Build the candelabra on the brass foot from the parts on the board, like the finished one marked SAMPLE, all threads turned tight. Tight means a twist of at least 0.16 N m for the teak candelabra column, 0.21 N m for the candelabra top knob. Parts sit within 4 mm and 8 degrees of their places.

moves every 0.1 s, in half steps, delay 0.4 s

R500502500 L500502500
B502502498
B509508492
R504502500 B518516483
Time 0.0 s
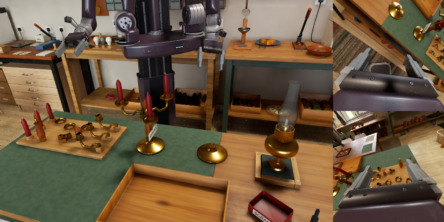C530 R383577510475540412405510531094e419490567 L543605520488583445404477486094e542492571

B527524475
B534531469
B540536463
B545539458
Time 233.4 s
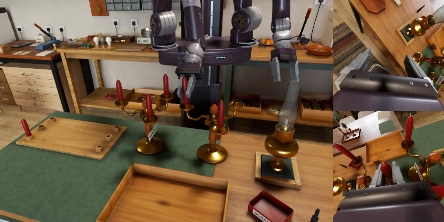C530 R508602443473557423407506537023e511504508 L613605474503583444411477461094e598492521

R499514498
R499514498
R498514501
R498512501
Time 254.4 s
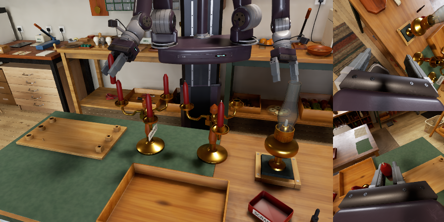C530 R448575438454557432417498555023e483488517 L613605474503583444411477461094e598492522

R601500477500476500500
R586508483500478500500
R585516487500476500500
R594524492500476500500
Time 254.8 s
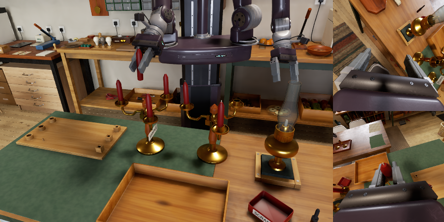C530 R473571431465557425409497540023e491484517 L613605474503583444411477461094e598492522

R602536502500474500500
R607548515500474500500
R604560529500474500500
R597568538500476500500
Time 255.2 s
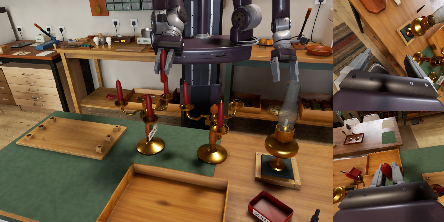C530 R493573428478557421403496525023e496486515 L613605474503583444411477461094e598492522

R587570545500480500500
R576566545500484500500
R559554539500486500500
R541540527499490498500
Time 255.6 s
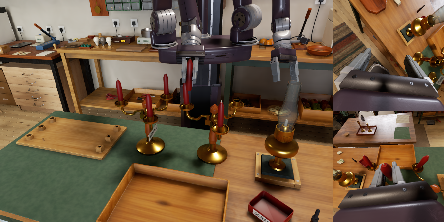C530 R515584432491557418400495507023e504491510 L613605474503583444411477461094e598492522

R519522516
R505508507500498500500
hold
hold
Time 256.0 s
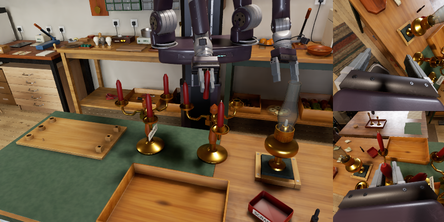C530 R529596440500556417400495496023e515499508 L613605474503583444411477461094e598492522

hold
hold
R496502500
hold
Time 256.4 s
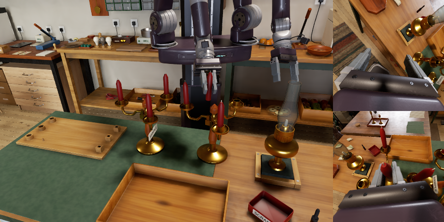C530 R531598441501556417400495495023e517501507 L613605474503583444411477461094e598492522

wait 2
R520496490e498500512
R540492482e509500507 Le492498507
R549490487502500499500
R548492496
R546494503
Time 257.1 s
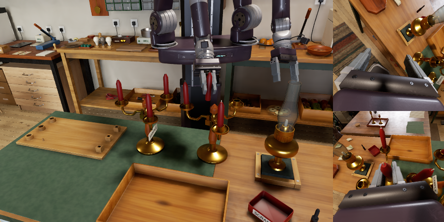C530 R531598441501556417400495495023e517501507 L613605474503583444411477461094e598492522

R540496508500498500500
R533494508
R530494505
R530492505
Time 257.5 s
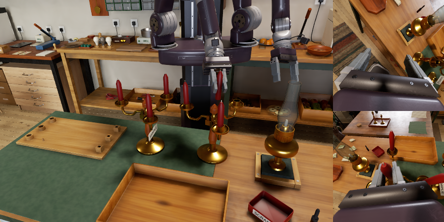C530 R539596438501557418400495495023e520501508 L613605474503583444411477461094e597492523

R532490509
R534490514
R531496518
R520508518
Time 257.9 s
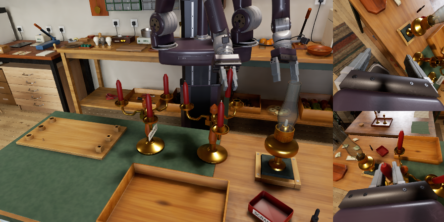C530 R549594439501557418400495495023e525501509 L613605474503583444411477461094e597493523

R509520516
R500532511
R498536505
R499524503
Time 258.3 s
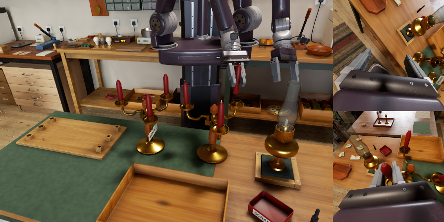C530 R555592441502557418400495495023e528501512 L613605474503583444411477461094e597493523

hold
hold
R496502501
hold
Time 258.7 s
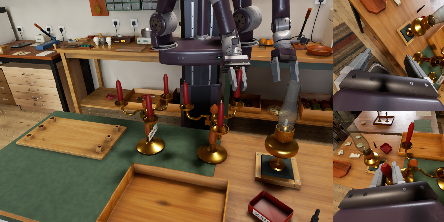C530 R558598444501557418400495495023e531505511 L613605474503583444411477461094e597492523

R496506501
R496508500501500502500
R496508500
R498508501
R498510501
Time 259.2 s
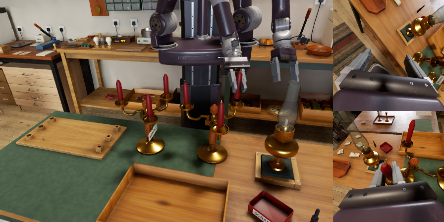C530 R558599444502557418400495494023e532506511 L613605474503583444411477461094e597493523

R498510501
R496512501
R496514501
R496518500
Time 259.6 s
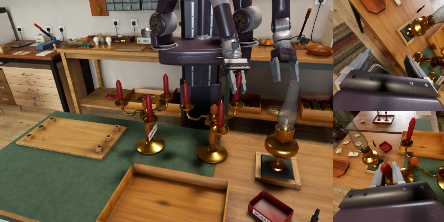C530 R557601444501557418400494495023e532507510 L613605474503583444411477461094e597493523

R494520500
R496502500
hold
hold
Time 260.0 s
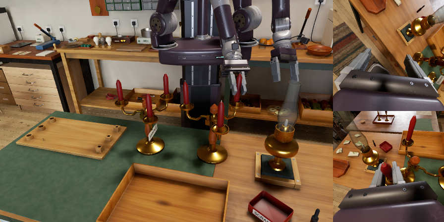C530 R558602444501557418400494494023e533508510 L613605474503583444411477461094e597492523

hold
hold
hold
R496506500500502500500
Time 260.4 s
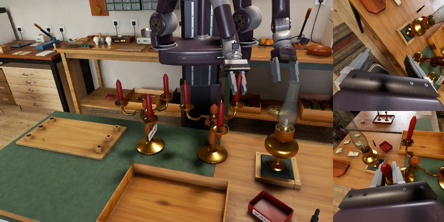C530 R558601444501557418400494494023e533507510 L613605474503583444411477461094e597493523

R494508500500506500500
R494508500500510500500
R491508499502512499500
R491510499502512499500
R493510499500512500500
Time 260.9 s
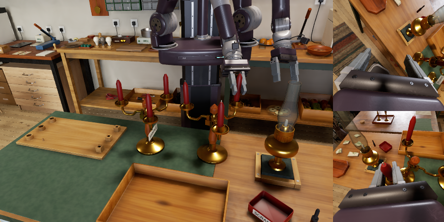C530 R558601444500557418400494496023e533507510 L613605474503583444411477461094e597493523

R491510499500512500500
R491510499500512500500
R493506499501510502500
R493506499501506502500
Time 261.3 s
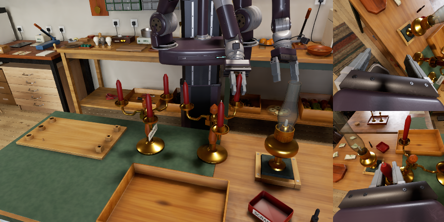C530 R557601443493557418400495504023e535508510 L613605474503583444411477461094e597493523

R494508500
R494508500
R494508500
hold
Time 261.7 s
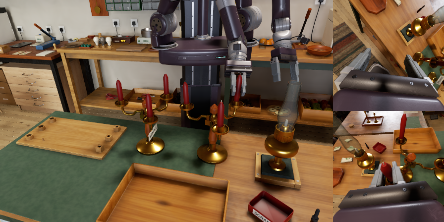C530 R557602443487557419401494512023e537509510 L613605474503583444411477461094e597492523

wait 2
R494510500
R496510500
R496510501
R496510501
R494510502500504500500
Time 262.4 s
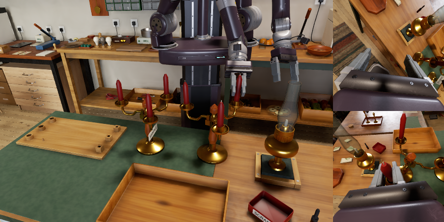C530 R557603443487557419401495512023e537510509 L613605474503583444411477461094e597492523

R494510502500508500500
R494510500503510501500
R494510500503510501500
R493510503500510500500
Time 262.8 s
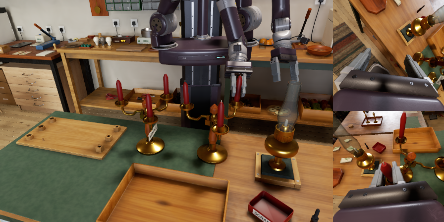C530 R557603443487557419401494512023e538510509 L613605474503583444411477461094e597492523

R493510503500510500500
R494510502502508499500
R494510502502508499500
hold
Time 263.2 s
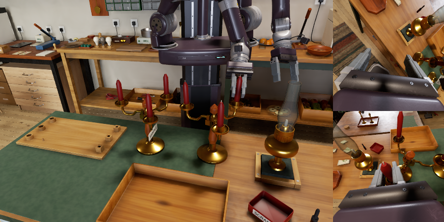C530 R556604443481557420402494519023e539512509 L613605474503583444411477461094e597492523

R496508501501502502500
R496510501
hold
hold
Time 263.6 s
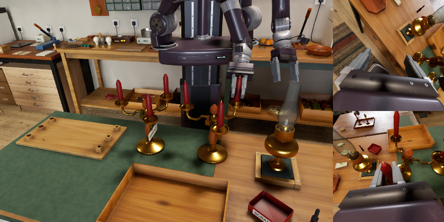C530 R556604443476557421403495525023e541513509 L613605474503583444411477461094e597492523

hold
R496508501
R496510501
R496512501
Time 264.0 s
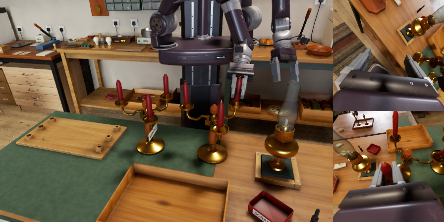C530 R556605444475557421404494526023e541513509 L613605474503583444411477461094e597492523

hold
R496510501
hold
R496510501
R496510501
R496510501
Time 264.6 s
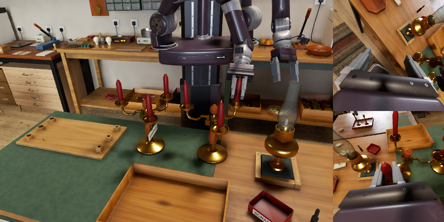C530 R556605444475557421404494526023e541514509 L613605474503583444411477461094e597492523

R496510501
R496510501
R496510501
R496510501
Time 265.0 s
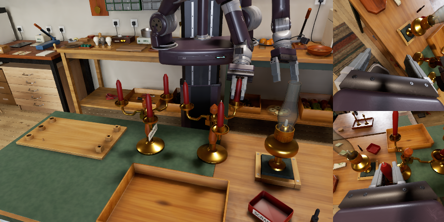C530 R556606444475557421404494526023e541514508 L613605474503583444411477461094e597493523

R496510501
R496510501
R496510501
hold
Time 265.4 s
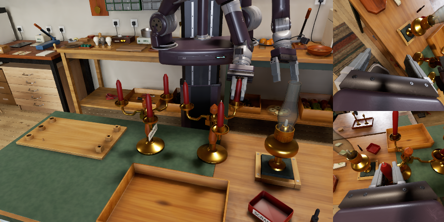C530 R556606444475557421404494526023e542515508 L613605474503583444411477461094e597492523

hold
hold
R496510500
hold
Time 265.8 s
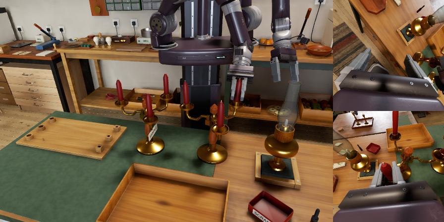C530 R556607444475557421404494526023e542515508 L613605474503583444411477461094e597492523

R496512501
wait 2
R496512500
hold
R496512500
hold
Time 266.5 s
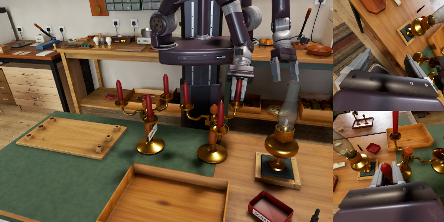C530 R556607444475557421404494526023e542515508 L613605474503583444411477461094e597492523

hold
hold
R496514500
hold
hold
R497502499500500500500
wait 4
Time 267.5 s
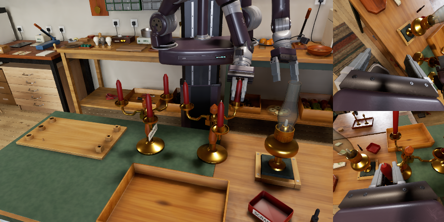C530 R556607444475556421404494526023e542516508 L613605474503583444411477461094e597493523

R498502501
hold
hold
hold
R498502501
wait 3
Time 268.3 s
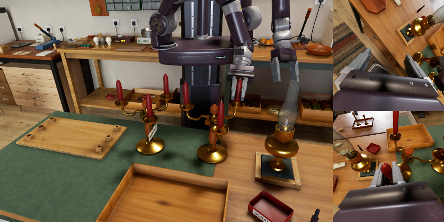C530 R556607444475556421404494526023e542515508 L613605474503583444411477461094e597492523

R498502501500500500533
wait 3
R498500505
R501494519502494499500
R505484535502490499500
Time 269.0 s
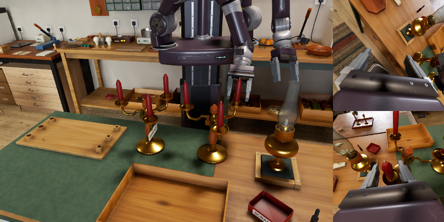C530 R556607444475557421404494526056e542515508 L613605474503583444411477461094e597492523

R510468546500486500500
R512450545500486500500
R504432516500490500500
R494418479499494498500
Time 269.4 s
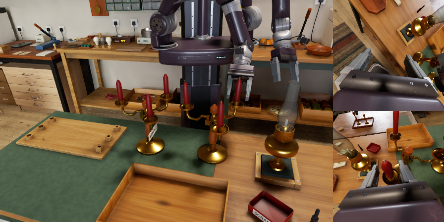C530 R556606444475557421404494526056e542514510 L613605474503583444411477461094e597492523

R488414455501496497500
R490418448502496499500
R501436461
R514454477499498498500
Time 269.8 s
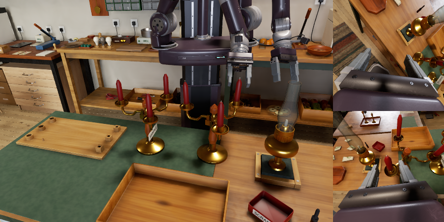C530 R559595452484557419401494515056e537504517 L613605474502583444411477461094e597492523

R526472494501496497500
R529480501501496497500
R520484501500494496500
R511484500502492495500
